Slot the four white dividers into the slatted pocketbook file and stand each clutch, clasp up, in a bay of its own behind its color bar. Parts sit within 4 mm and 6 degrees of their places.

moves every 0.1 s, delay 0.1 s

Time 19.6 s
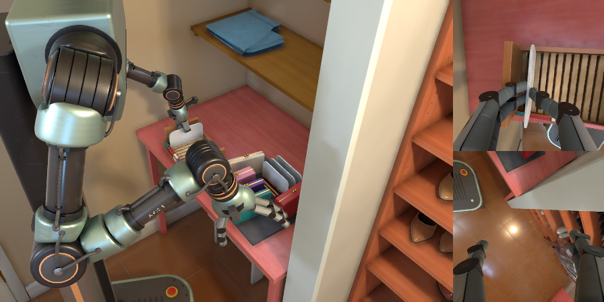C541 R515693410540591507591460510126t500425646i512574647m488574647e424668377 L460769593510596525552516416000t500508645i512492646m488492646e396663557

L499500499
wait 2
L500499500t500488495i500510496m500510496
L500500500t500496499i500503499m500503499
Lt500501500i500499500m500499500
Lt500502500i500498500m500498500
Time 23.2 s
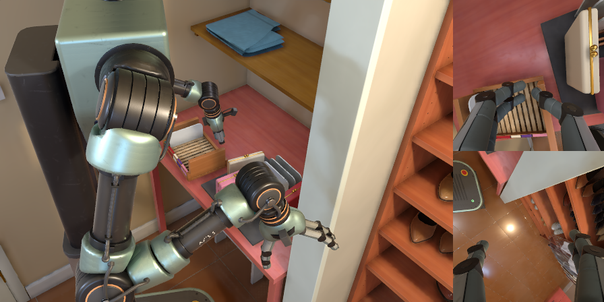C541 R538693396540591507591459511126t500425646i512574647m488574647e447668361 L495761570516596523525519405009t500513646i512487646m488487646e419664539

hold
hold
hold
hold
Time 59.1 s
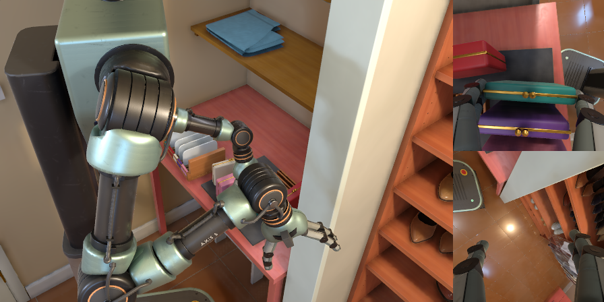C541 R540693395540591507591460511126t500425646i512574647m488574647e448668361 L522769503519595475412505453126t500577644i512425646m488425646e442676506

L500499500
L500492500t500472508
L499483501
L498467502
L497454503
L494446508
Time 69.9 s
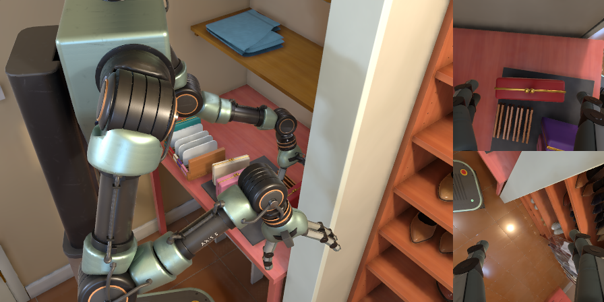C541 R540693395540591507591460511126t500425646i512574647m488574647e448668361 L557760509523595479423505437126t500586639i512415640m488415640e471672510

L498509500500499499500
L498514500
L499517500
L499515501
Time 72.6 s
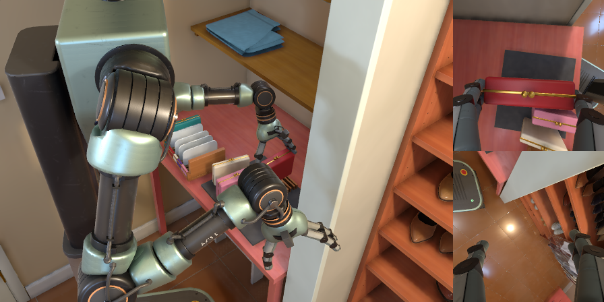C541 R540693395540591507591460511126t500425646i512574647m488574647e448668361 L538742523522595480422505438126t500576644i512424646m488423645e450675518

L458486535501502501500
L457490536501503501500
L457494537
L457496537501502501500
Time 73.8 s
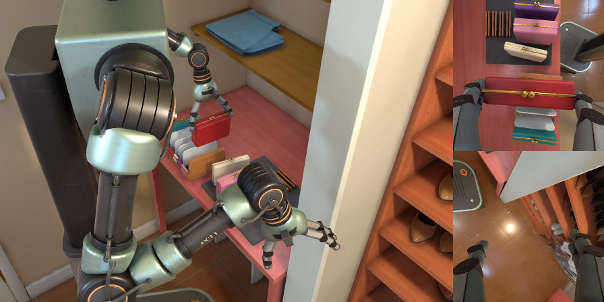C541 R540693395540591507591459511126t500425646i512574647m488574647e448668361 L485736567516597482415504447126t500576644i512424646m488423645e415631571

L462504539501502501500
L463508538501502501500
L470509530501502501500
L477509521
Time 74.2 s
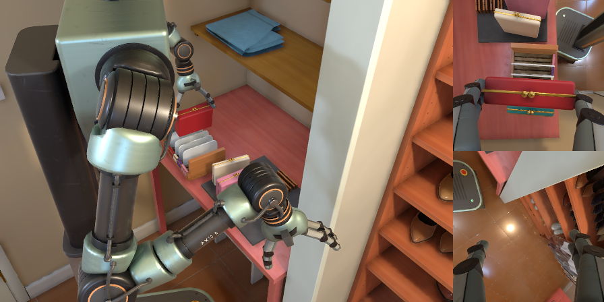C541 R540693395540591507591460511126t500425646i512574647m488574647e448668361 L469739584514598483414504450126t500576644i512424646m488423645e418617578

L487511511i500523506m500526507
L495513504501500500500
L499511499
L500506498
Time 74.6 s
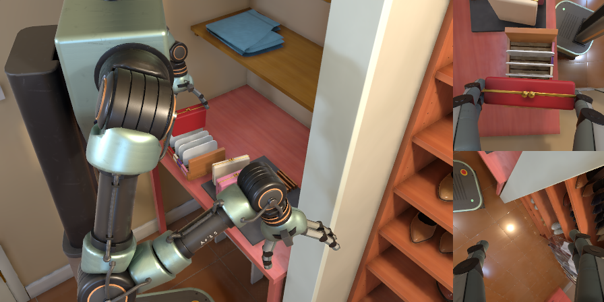C541 R539693395540591507591460511126t500425646i512574647m488574647e448668361 L465745588514598483413504450126t500576644i512424646m488423645e414624575

hold
L500500499
L500499499
hold
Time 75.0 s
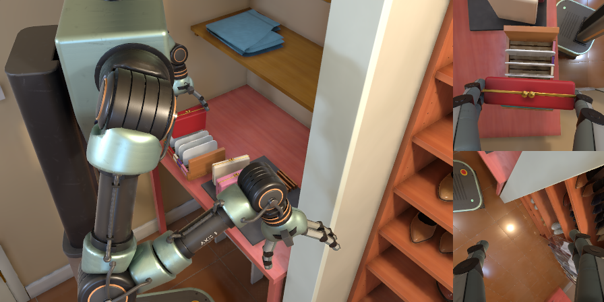C541 R540693395540591507591460511126t500425646i512574647m488574647e448668361 L465746588514598484413504450126t500576644i512424646m488423645e413627573

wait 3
L500498498
hold
hold
L500498499
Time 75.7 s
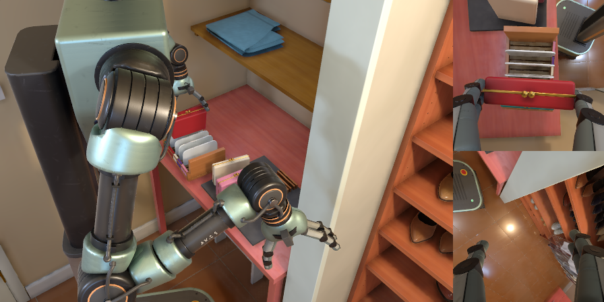C541 R540693395540591507591460511126t500425646i512574647m488574647e448668361 L465746587514598484413504450126t500576644i512424646m488423645e413627573

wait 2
L501498500501500499500
L501499500501500498500
L500501500
L500503498
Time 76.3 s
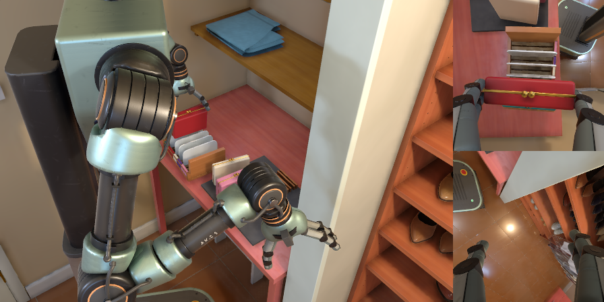C541 R540693395540591507591460511126t500425646i512574647m488574647e448668361 L465746588515598485413506450126t500576644i512424646m488423645e413627573

L501501496
L501500497i500522506m500527508
L500502499499500499500
L498507502497500498500
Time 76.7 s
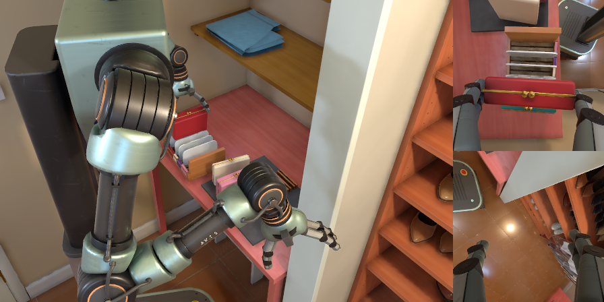C541 R540693395540591507591460511126t500425646i512574647m488574647e448668361 L466747587515598484413506450126t500576644i512424646m488423645e412629571

L496511506494500497500
L496517507493500497500
L497523505495500497500
L498526502497500498500
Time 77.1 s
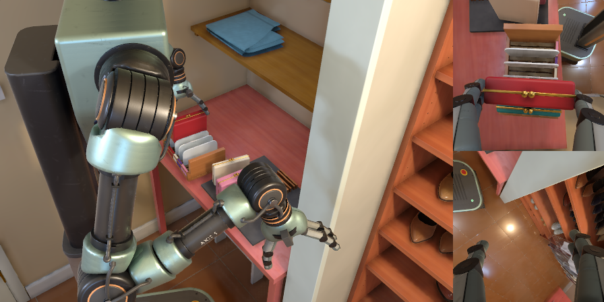C541 R539693395540591507591460511126t500425646i512574647m488574647e448668361 L464754589520595477414505450126t500576644i512424646m488423645e414637567

L499525500
L500518499
L500510499
L499503499
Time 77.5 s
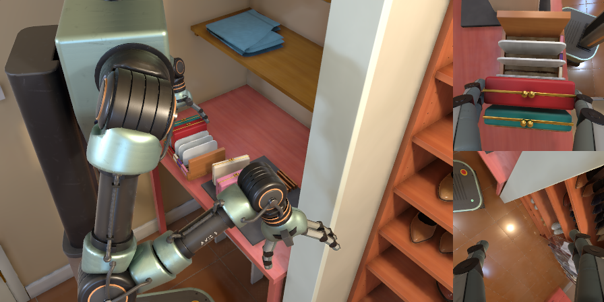C541 R540693395540591507591460511126t500425646i512574647m488574647e448668361 L464763589521594475414506450126t500576644i512424646m488423645e420649561

L499500499
hold
hold
L499498500
Lt500478507i500516505m500521506
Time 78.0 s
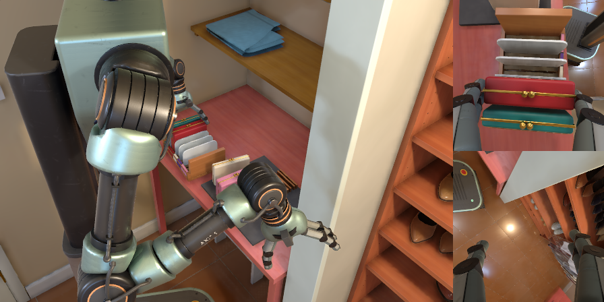C541 R539693395540591507591460511126t500425646i512574647m488574647e448668361 L464764589521595475414506450126t500576644i512424646m488423645e421650560

L499499500t500493503i500505502m500507503
L499500500t500501500i500499500m500499500
Lt500502500i500498499m500498499
Lt500502499i500497498m500498498
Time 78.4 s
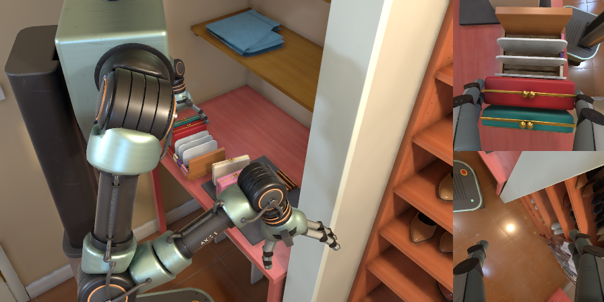C541 R540693395540591507591460511126t500425646i512574647m488574647e448668361 L464764590521595475414506450126t500579643i512422645m488421644e422650560

Lt500502498i500496497m500497497
Lt500508494i500492494m500492494
L500493499t500506496i500495497m500494496
L501488498t500504498i500497498m500498499
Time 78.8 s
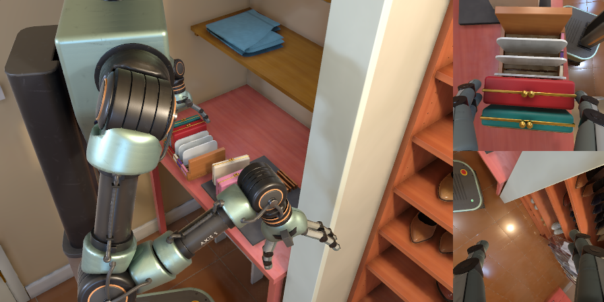C541 R540693395540591507591460511126t500425646i512574647m488574647e448668361 L464764590521595475414506450126t500584640i512417641m488416640e422650560

L504486493
L510489485t500499501
L519492475500501500500
L528494467
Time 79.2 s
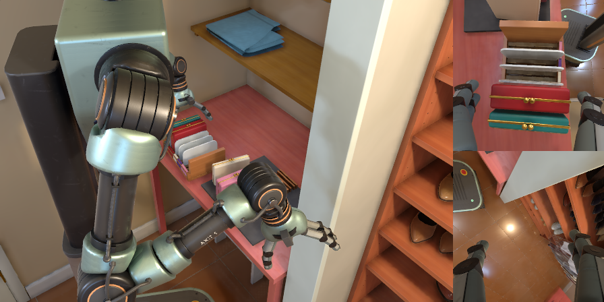C541 R539693395540591507591459511126t500425646i512574647m488574647e448668361 L467760586521595475414506450126t500586639i512416640m488415640e417646562

L534495462500502500500
L537495460500503500500
L538496462500505500500
L540498462500506500500
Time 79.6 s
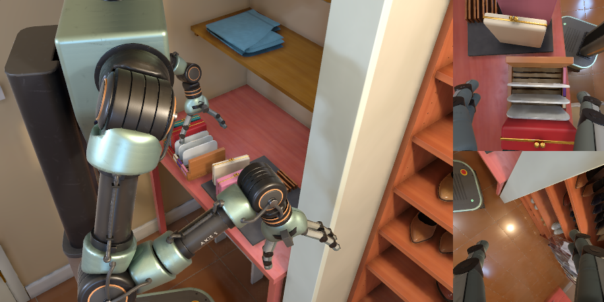C541 R540693395540591507591460511126t500425646i512574647m488574647e448668361 L482758571519595475412506453126t500586639i512416640m488416640e417649559

L537500462500506501500
L534501460500506501500
L531501460500505500500
L526500465
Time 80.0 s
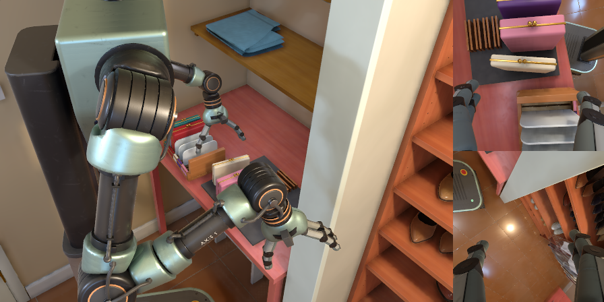C541 R540693395540591507591460511126t500425646i512574647m488574647e448668361 L497758556516595473408505461126t500586639i512416640m488416640e424659550

L518500474
L511501483
L505501492
L501502497
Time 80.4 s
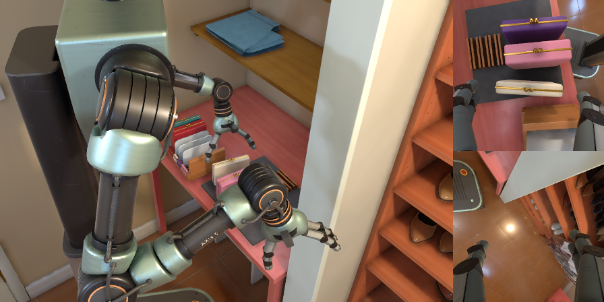C541 R540693395540591507591460511126t500425646i512574647m488574647e448668361 L505759546516595473408505462126t500586639i512416640m488416640e428665542

hold
hold
L499499500
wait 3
L499500500
L499500501
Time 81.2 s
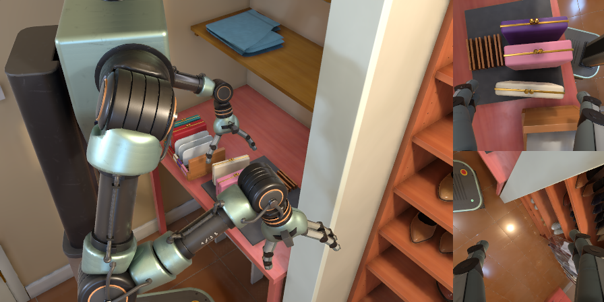C541 R540693395540591507591460511126t500425646i512574647m488574647e448668361 L505759546516595473408505462126t500586639i512416640m488416640e429666541

hold
L499499500
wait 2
L499504500501501500500
L499509500
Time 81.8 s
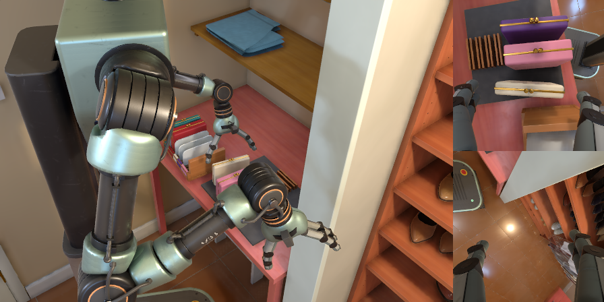C541 R540693395540591507591460511126t500425646i512574647m488574647e448668361 L505760546516595473408505462126t500586639i512416640m488416640e429666541

L500515499
L500517499
L500515500
L500511500
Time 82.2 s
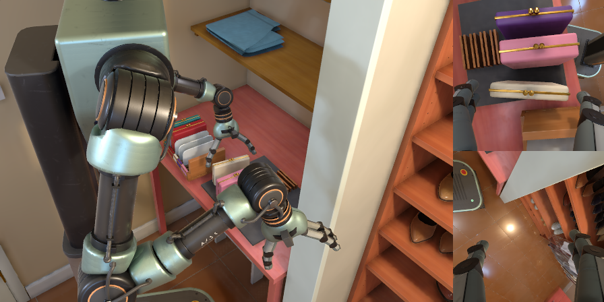C541 R540693395540591507591460511126t500425646i512574647m488574647e448668361 L505765546516595473407505463126t500586639i512416640m488416640e432668539

L499506500
L499503500t500494504i500504503m500504503
L499501500t500486506i500512506m500512506
L499501500i500512506m500513506
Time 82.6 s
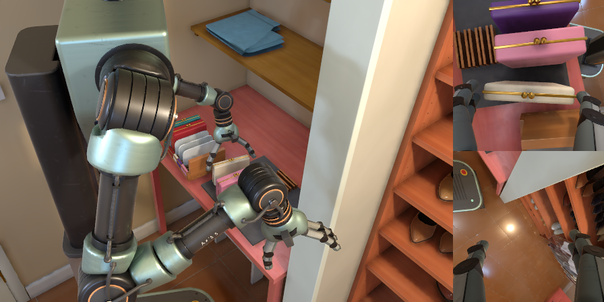C541 R540693395540591507591460511126t500425646i512574647m488574647e448668361 L505769546516595473407505463126t500585640i512416641m488416641e434669538

Li500505502m500506502
Li500504501m500505502
Lt500484506i500512504m500513505
Lt500475507i500520506m500521507
Lt500475507
Lt500471508i500524508m500525508
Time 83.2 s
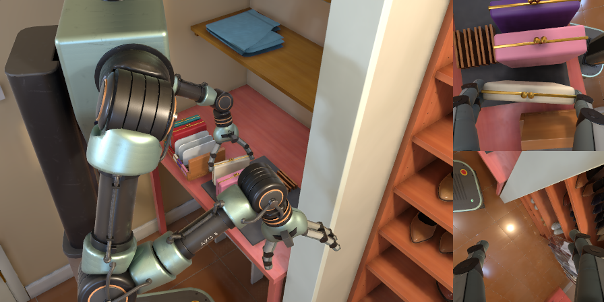C541 R540693395540591507591460511126t500425646i512574647m488574647e448668361 L505769547516595473407505463126t500575644i512423644m488423644e434669538

hold
L500499500t500471507i500524507
L499494500
L496487501
L491472504500499500500
L485460508501499501500
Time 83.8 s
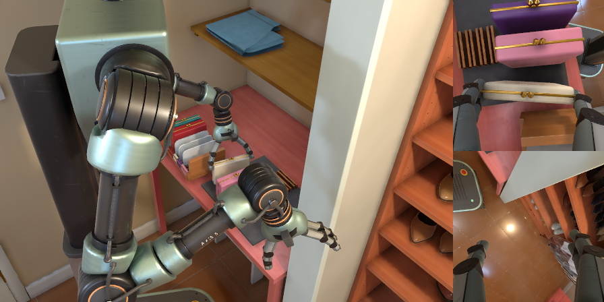C541 R540693395540591507591460511126t500425646i512574647m488574647e448668361 L504767547516595474407505463126t500575645i512423645m488423645e432668538

L479454511502499501500
L475455514502498501500
L471462520503497502500
L468471526505495502500
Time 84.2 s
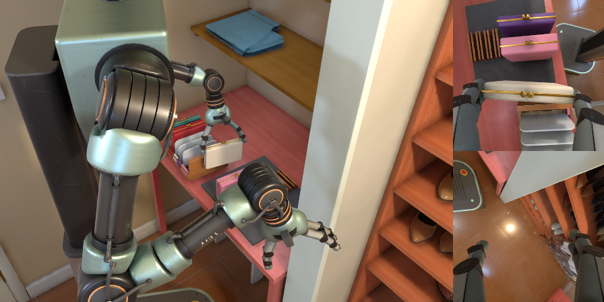C541 R540693395540591507591460511126t500425646i512574647m488574647e448668361 L496750551515596476408505461126t500575645i512423645m488422645e419657550

L466481531506494503500
L465487536506494504500
L468493539505496503500
L471497539504497502500
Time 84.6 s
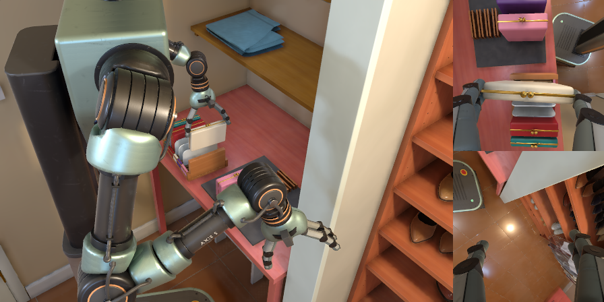C541 R540693395540591507591459511126t500425646i512574647m488574647e448668361 L482741563512598485411504454126t500575645i512423645m488422645e412635567

L477501531503498501500
L484504521502499501500
L492508510501499501500
L497511503
